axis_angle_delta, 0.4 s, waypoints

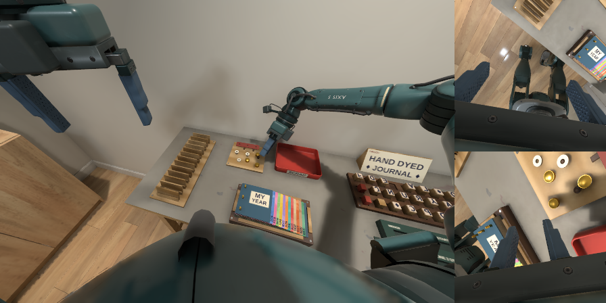R 478 -209 113, -23 45 -86, 64 -60 -48, 36. L 321 145 400, 0 0 -100, 0 -100 0, 110. Base. Head -8 47. Camera 109 -11 529, 68 -10 -73, -14 -99 0

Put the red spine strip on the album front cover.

right position: 7.8 0.8 -1.7; rotation: -0.62 -0.51 0.60 26.0
left position: 0.0 0.0 0.0
base: 0.0 0.0 0.0
